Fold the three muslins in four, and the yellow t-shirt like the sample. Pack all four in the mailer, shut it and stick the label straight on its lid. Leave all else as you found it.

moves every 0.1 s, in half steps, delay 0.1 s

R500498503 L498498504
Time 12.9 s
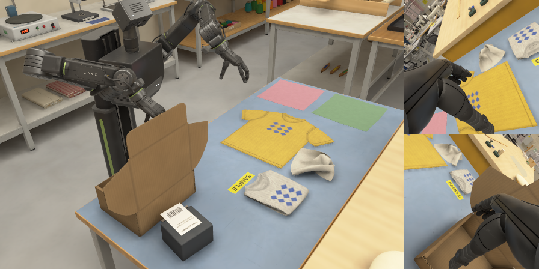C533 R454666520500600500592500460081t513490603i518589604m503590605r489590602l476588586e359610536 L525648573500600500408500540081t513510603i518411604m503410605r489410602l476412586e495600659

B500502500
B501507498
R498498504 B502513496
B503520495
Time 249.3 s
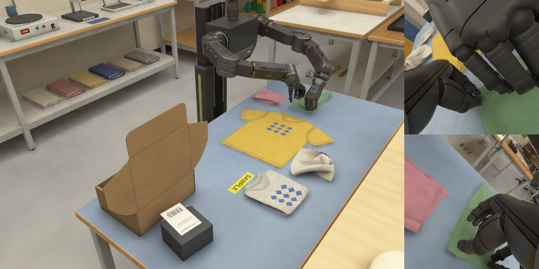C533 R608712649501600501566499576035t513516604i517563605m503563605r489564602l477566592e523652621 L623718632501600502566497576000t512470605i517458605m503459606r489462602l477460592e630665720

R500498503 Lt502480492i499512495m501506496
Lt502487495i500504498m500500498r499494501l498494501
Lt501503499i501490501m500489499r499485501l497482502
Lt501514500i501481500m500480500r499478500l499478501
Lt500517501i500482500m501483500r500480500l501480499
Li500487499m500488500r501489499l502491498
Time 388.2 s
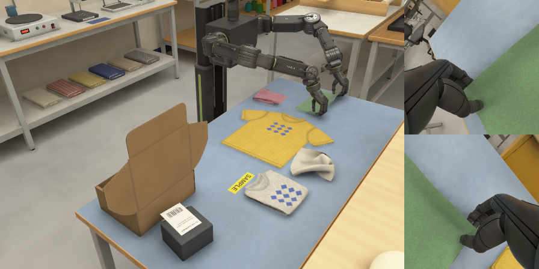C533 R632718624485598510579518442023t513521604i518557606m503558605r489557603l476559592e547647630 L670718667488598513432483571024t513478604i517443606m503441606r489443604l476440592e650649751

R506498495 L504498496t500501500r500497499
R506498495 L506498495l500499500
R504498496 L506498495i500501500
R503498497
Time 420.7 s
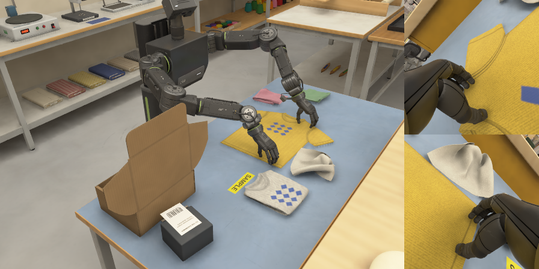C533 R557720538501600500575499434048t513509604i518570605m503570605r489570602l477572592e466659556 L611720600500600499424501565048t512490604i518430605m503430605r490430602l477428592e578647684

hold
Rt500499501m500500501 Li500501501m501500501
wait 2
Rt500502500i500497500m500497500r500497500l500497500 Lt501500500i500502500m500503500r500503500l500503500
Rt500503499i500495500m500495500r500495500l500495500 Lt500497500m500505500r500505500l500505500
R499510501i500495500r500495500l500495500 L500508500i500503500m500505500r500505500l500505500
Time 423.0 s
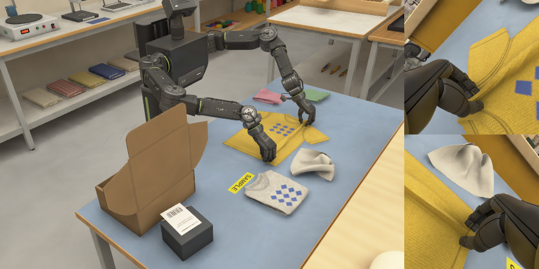C533 R557720538501600500575500434015t512523605i517550606m503550605r489541602l477543592e466659556 L611720600500600499424501566009t513476605i518454606m503454605r490456602l477455592e578647684

Rt501509500i500493500m500495500 Lt500493500m500505500r500504500
Rt501508499i500494499m500495500 Lt500497499i500504499m500505500
R500510500t500503499i500495499m500495500 Lt501491498i500502499m500501499
Ri500495499m500494500 Lt501483495i499507498m501503498
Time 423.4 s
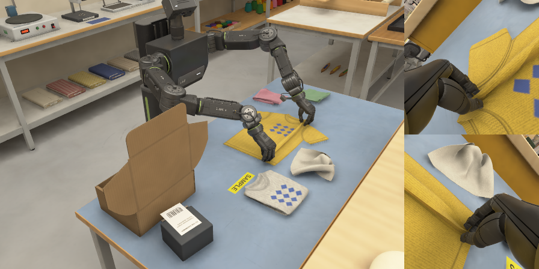C533 R557719538500600500575500434004t512527606i518544606m503544605r489539602l477540592e466659556 L611720600500600499424500566003t512474605i518459605m503459606r490461602l476460592e578647684

Rt501510498i500498499m500499499 Lt502475491i498510495m501505497
Rt502519495i499494498m500499498 Lt503474490i498510495
Rt503526491i499491496m501497497
Rt503526489i499488495m501495497
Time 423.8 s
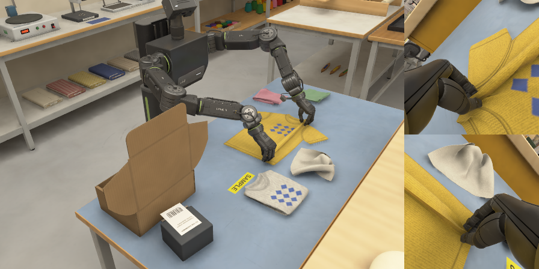C533 R557720538500600500575500434003t512527605i518542605m503541605r489539602l477540592e466659557 L611720600500600500424500566001t512472605i515459605m504459605r490461602l477461592e578647684

Lm500507497
Rm500493497
Ri497489495
hold
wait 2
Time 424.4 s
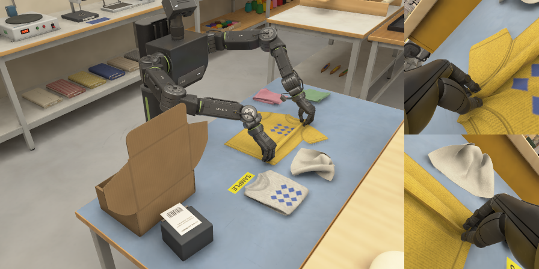C533 R558720538500600500575500434001t512529605i518542605m503543605r489539602l477540592e466659557 L611720600500600499424500566000t513472605i522460605m503459605r490462602l477461592e578647684

R497504497t503525490 L500502500
R497498497 L500496500
R497490497 L500486500
R497480497499498501500 L500474500t502475491
R497468500499498499500 L500466500500500497500m501507496
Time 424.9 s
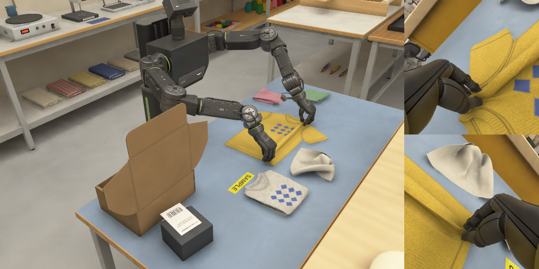C533 R558719538500600500575500434001t512529605i518543606m502544606r489539602l477540592e465659556 L611719599500600500424500565000t513471605i522460605m503459606r490462602l477461592e578646684

R497462500496500496500 L499462501499500496500t502476490
R500462500496500496500 L500462500496500496500i494512494m502508496
R501462499496500496500 L503460500496500496500t502476490
R501462499t503525490 L503462500497500497500i495514494
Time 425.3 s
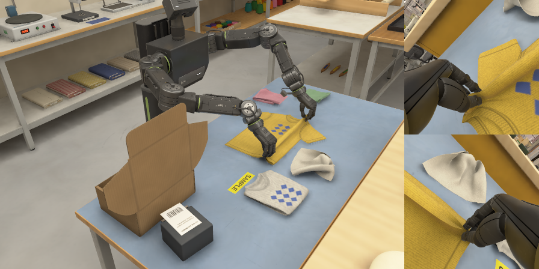C533 R558713537502600498576497435001t512529605i518543606m502544606r489539602l477540592e464656556 L612712599502600498424503565000t512469605i518457606m502459606r490462602l477461592e578643685

R501462499497500497500 L501462499497500497500i499516493e497482500
R501466499497500497500 L500464500497500497500e497482500
R500468500497500497500 L500468500497500497500t502477490
R500474500 L500474500m501508496
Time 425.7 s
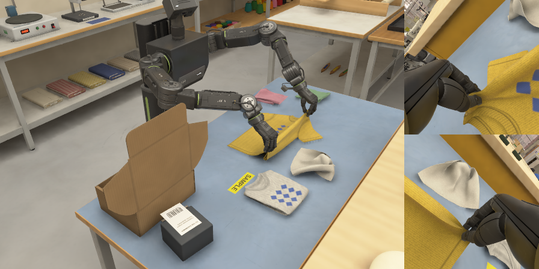C533 R558706537504600496576495435001t512530605i518543606m502544606r489539602l477540592e463653555 L612706599504600497424505565000t513469605i519457606m503459606r490462602l477461592e578640687

R500478500499500499500 L500480500499500499500
L500488500
hold
R499498501
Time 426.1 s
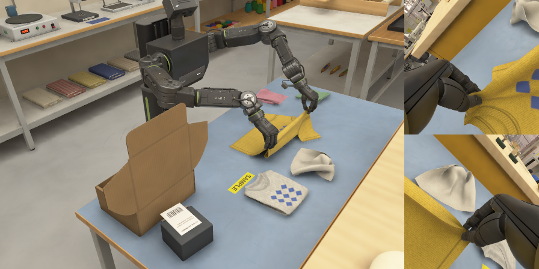C533 R559703536504600496576494435001t512530605i518543606m502544606r489539602l477540592e463652555 L613703598505600496425506565000t513469605i519458606m503459606r490462602l477461592e578638687

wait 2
R499488501499500499500 L499488501499500499500
R499476501497500497500 L500478503497500497500
R500462500497500497500e501484501 L501464501496500496500
R500454497496500496500e501478501 L501454501496502496500
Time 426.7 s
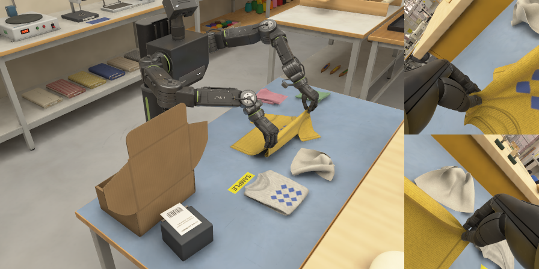C533 R559701536505600495576493435001t512530605i518543606m502544606r489539602l477540592e463651555 L613701598506600495425507565000t513469605i519457606m503459606r490462602l477461592e578638688

R502444496496500496500e500474503 L504446499496502496500
R503440494495500494500 L507440499495500494500
R504436493495500494500 L507436499495500494500e494476500
R506434492496502493500 L507436496495500494500
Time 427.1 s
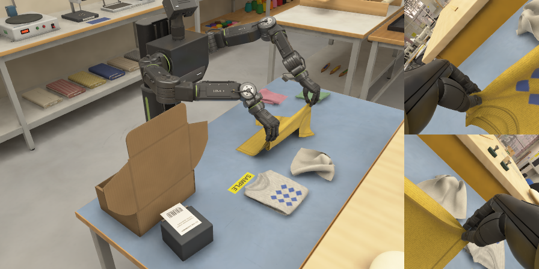C533 R559693536508599493575490435001t512530605i518543606m502544606r489539602l477540592e462647555 L614693598508599493425511566000t513469605i519457606m503459606r490462602l477461592e577634690

R507434493496502493500i499487495 L507436496495500494500
R507434493493500493500 L507436493495500494500
R507436493493500493500t503525489 L509436495495500491500
R509436492493500493500t503526489m502491496 L510436493495500491500
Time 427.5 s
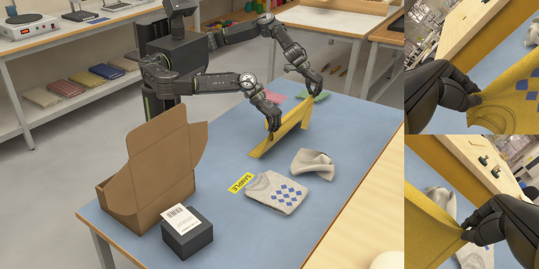C533 R561680534512599490574484435000t513530605i522541605m502544606r489539602l477540592e462643556 L616680597512599489426516565000t513469605i519457606m503459606r490462602l477461592e576630691

R510436490493500493500 L510436490493500493500
R513436491493500493500 L512438489493500493500e489482488
R513438488493500493500 L515438489493500493500
R513438488493500493500e517476512 L513438488493500493500
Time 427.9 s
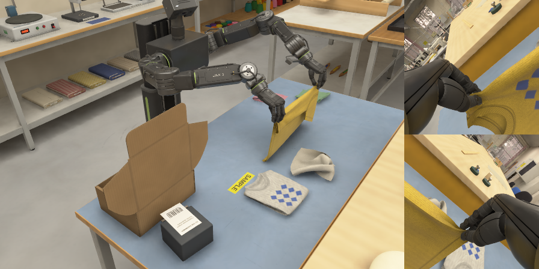C533 R563669532516598486574478436000t513530605i522541605m505545607r489539602l477540592e463639557 L618669595517598486426522564000t513469605i519457606m503459606r490462602l477461592e575627690

R513438488493500493500m499490495e518476513 L513438488493500493500
R516438488493500493500e519480515 L513438488493500493500
R513440488492500491500e518482513 L515438489493500490500
R515438489492500491500 L515438489492500491500
